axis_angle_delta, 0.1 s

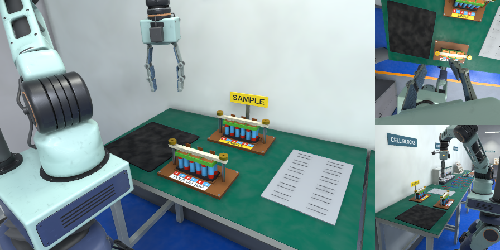R 349 3 1080, 1 0 -100, 47 -88 0, 70. Base. Camera -180 -523 1300, 68 59 -44, 63 -78 -6

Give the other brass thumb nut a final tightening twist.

position: 0.0 0.0 -0.3; rotation: 0.27 0.94 0.21 0.3
base: 0.0 0.0 0.0
